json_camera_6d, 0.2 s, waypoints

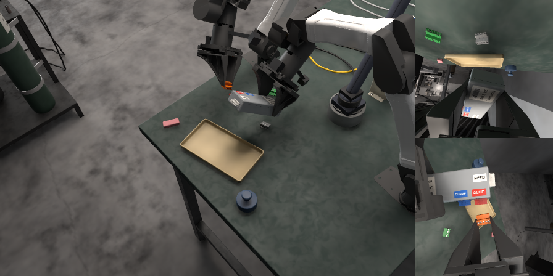R 52 -149 983, -14 97 19, -73 3 -68, 25. L 166 -85 1011, -58 78 23, 55 58 -61, 57. Camera 873, -10 -60 -80
{"right": {"position": [0.052, -0.149, 0.983], "rotation": [0.669, 0.241, -0.703, -0.729, 0.029, -0.684], "gripper": 0.025}, "left": {"position": [0.166, -0.085, 1.011], "rotation": [0.606, 0.226, 0.763, 0.546, 0.579, -0.606], "gripper": 0.057}}

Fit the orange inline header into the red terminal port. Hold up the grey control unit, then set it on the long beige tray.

{"right": {"position": [0.052, -0.148, 0.982], "rotation": [0.644, 0.262, -0.719, -0.745, 0.002, -0.667], "gripper": 0.015}, "left": {"position": [0.164, -0.086, 1.011], "rotation": [0.602, 0.235, 0.763, 0.541, 0.582, -0.606], "gripper": 0.047}}
